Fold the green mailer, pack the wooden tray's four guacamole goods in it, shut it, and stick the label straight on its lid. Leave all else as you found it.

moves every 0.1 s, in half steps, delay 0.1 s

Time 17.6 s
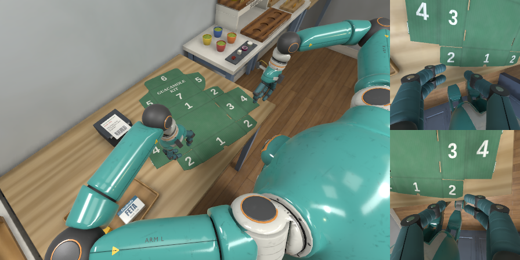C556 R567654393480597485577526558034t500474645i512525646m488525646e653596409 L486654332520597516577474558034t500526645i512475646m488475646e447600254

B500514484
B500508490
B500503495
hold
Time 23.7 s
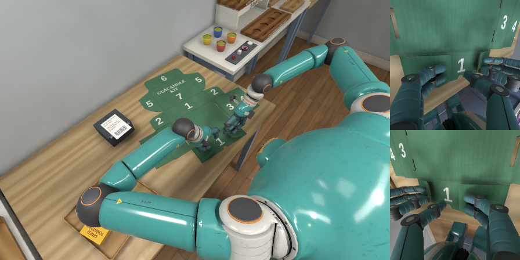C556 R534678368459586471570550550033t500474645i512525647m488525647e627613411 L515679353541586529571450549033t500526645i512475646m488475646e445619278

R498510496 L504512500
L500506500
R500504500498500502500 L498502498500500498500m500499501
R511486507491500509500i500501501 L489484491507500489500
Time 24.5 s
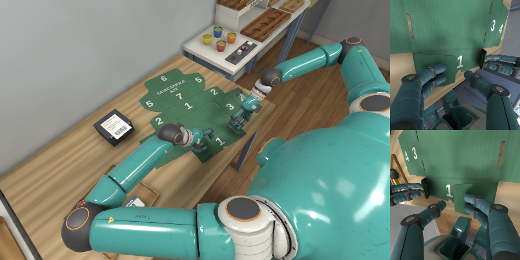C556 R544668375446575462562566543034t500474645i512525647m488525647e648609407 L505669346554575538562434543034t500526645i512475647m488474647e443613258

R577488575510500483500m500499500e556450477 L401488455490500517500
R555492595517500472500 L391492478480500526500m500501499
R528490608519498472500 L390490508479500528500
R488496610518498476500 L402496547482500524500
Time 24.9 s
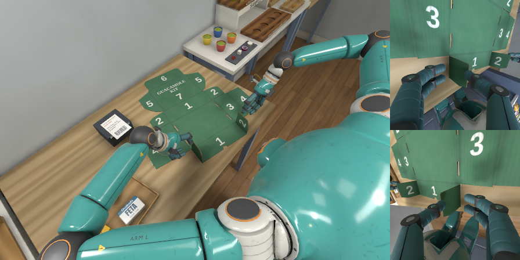C556 R557665394458586471570551550034t500474645i512525647m488525647e654601404 L482666341541586529571450550034t500526645i512475647m488475646e443604252

R456512607512500481500 L415512576486500517500
R439522604511500485500 L422522592489500515500e497528601
R433524601511500487500m500501500e400518523 L427526595491500515500e506522604
R433526599511500487500 L429526595491500513500
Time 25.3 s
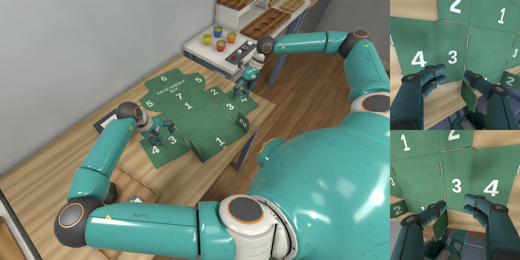C556 R546669417470593478576538553034t500474645i512525647m488525647e635606411 L465671359531593521576462553034t500526645i512475647m488475646e443610272

R433524599511500487500 L429524595491498515500
R436530592511502489500 L434530591491498515500
R441528582509502491500 L441528582495500513500
R465536552507500493500 L465536552497500508500
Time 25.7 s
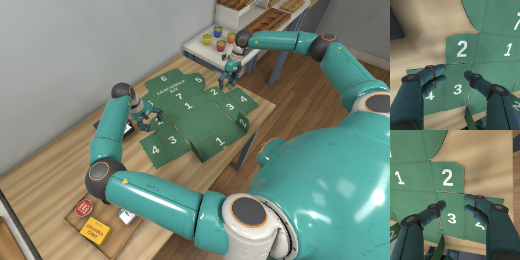C556 R533675438477596483579528555034t500474645i512525647m488525647e611610411 L450676378523596515579472555034t500526645i512475647m488475646e449614295

R486544519 L486544521
R496540504 L496540504
R498528500 L500530500
R500516500 L500516502
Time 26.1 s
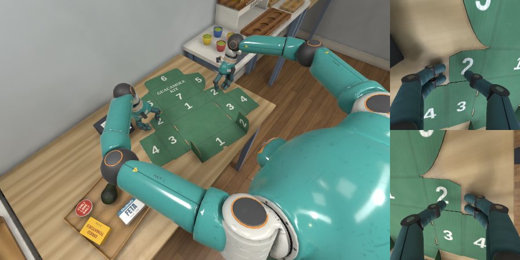C556 R532682440479597485579526556033t500474645i512525647m488525647e606614410 L448684380521597515579474555033t500526645i512475647m488475646e452618299

hold
Ri500501500
Lm500499501
R496508498
R489506495i500502501 L507506507
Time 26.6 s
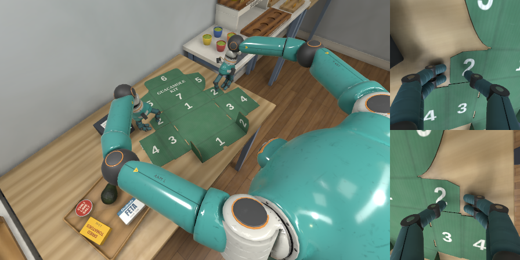C556 R532682440479597486579525556033t500474645i512524646m488524646e606614410 L448684380521597515579475556033t500526645i512476646m488476646e452618300

R483504492 L513504513m500498501
R479504490i500502501 L518506516i500498501
R483506490496500502500i500502501 L515506513502500496500
R491504495487500515500m500501501 L507502505512500483500m500498501
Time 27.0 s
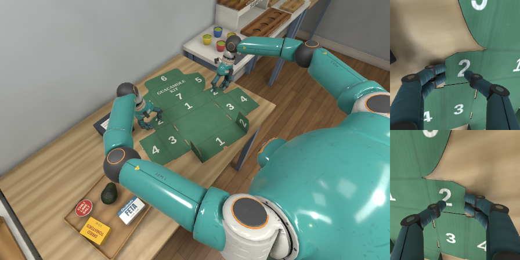C556 R529682439479597485579526556034t500474645i512526646m488526647e604614410 L450683382521597515579474556034t500526645i512475647m488475646e453618301

R500502498477500530500 L500500500523500468500
R504500502472500539500 L494500497526500461500
R504500502470500541500i500499501 L494500497526502461500i500501500m500501501
R504498502470500541500i500498501m500498500 L494498497528502461500i500502500
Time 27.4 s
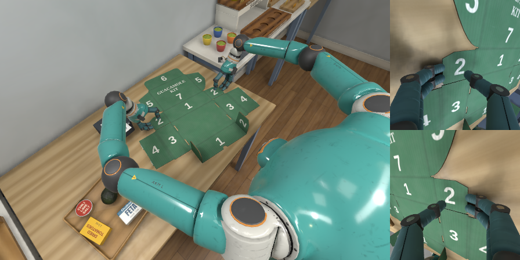C556 R530680440456585470569553548036t500474645i512527647m488527647e612621410 L449682382544585530569447549036t500526645i512473647m488473647e451624295

R502496500470498539500 L496494496528500459500m500502500
R500492500471498537500i500497500m500497499 L496492496526500461500
R498486498475500534500i500496500m500496499 L498486498525500466500i500503499
R493480495479500530500i500494499m500494499 L494486497521500470500i500507499m500507499
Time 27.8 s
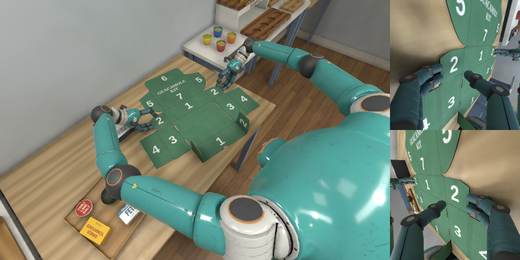C556 R533678442437564457553577536039t500474645i512531648m488530648e614628408 L449678382562565544554424537040t500526645i512469648m488468648e452630294

R485472489482498524500i500491499m500492499 L494484497517500472500i500509498m500509498
R476466484i500490498m500491498 L498476500512500479500i500510498m500511498
R470464479i500489498m500490498 L506470503i500511498
R468464475m500491498 L519466512m500509499
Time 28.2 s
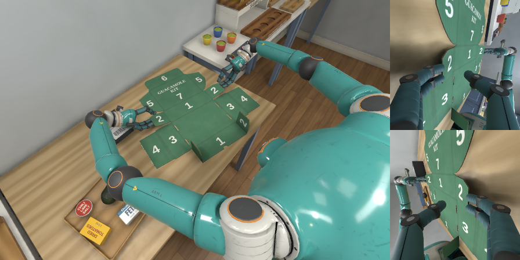C556 R531671441431555453545584531033t500474645i512525646m488524646e614628409 L448673381567556548546417532033t500526645i512476646m488476646e452630293

R471468475496498504500i500494500 L530466519
R469474475i500498501 L532468523m500502501
R468478475i500501502m500502501 L534474523i500498501m500499501
R465480471500498498500i500504502m500504502 L536478525i500496502m500497502
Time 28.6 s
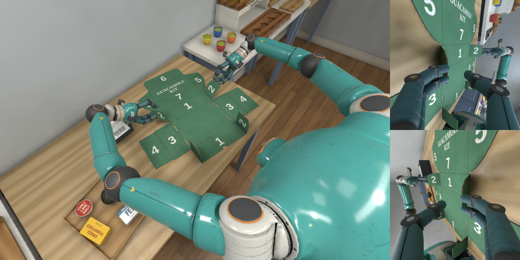C556 R525664436430553452543585531026t500474645i512517645m488518645e615626409 L454666385569554549544416531027t500526645i512482645m488482645e451629292

R463484471502498496500i500506502m500505502 L539484526498500502500i500495502m500495502
R461496472504500496500i500507502m500506502 L539494528496500504500i500494502m500494502
R462506475503500494500i500508502m500507502 L537506529496500504500i500493502m500493502
R474512484i500510502m500509502 L524510520496500504500i500492502m500491502
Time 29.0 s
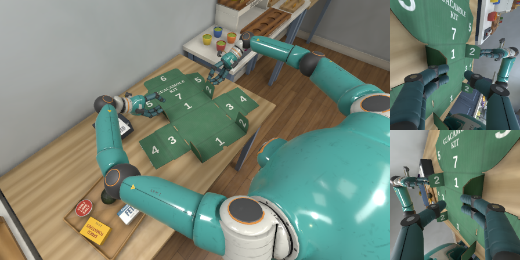C556 R517661431432557453546582533026t500474645i512517645m488518645e612624409 L462663391568556548546417532027t500526645i512482645m488482645e452627295

R489512495i500512503m500511503 Li500490502m500490502
Ri500514503m500508502 Lm500489502
Ri500508501m500501500 Li500499500m500494501
Rm500498499 Lm500497500
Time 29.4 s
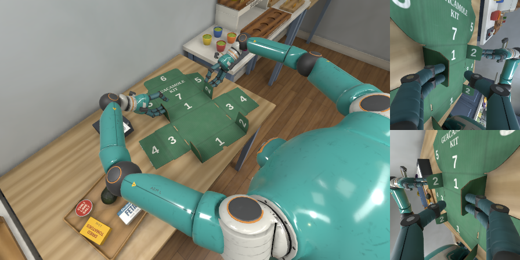C556 R516663431433557453547582533038t500474645i512530648m488528648e611625409 L463664392567558547547418533037t500526645i512472647m488471647e452628295

Ri500498499m500497499 Li500503499m500502499
R487506491504500496500i500495499m500497499 L509506507496500502500i500503499m500504499
R468512479509500487500m500497499 L526510520491500511500i500503499
R455516470512500483500m500497499 L541516528488500517500i500502500
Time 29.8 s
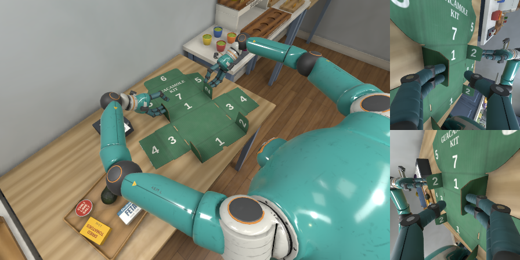C556 R513664428436561454550579535035t500474645i512527647m488525646e609624409 L465665393565561545550421536035t500526645i512475646m488473647e452627297

R455522468516500478500i500498500 L545522530486500521500i500502500
R457528468518500476500m500500501e455474496 L543528530484500524500m500501500
R461532472518500476500i500499500m500501501 L541532528482500526500
R466536475518500476500i500499500 L536536525482500524500i500499500
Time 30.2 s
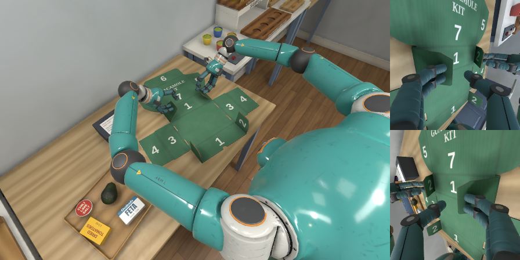C556 R504670422447577463562564544034t500474645i512526647m488525647e599619408 L474671399553577537563436544033t500526645i512477646m488474647e456623305

R472538481516500478500 L530538521486500521500
R479534486512500483500 L522536516488500517500m500501500
R487530491509500489500i500499500 L513530511491500511500
R491522495505500493500 L509522505497500506500
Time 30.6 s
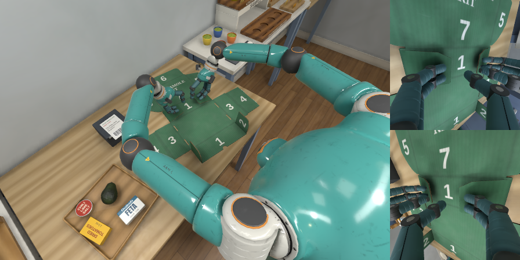C556 R499677419458586470570551550033t500474645i512525647m488525647e591618405 L479678403542586529570449549033t500526645i512476646m488475647e461622312

R496516498 L504516502
R498510498m500501500 L502508502
Ri500501500
R504500502496500504500t500502500i500499500m500499500 L496496498502500496500t500498499i500500501m500501500
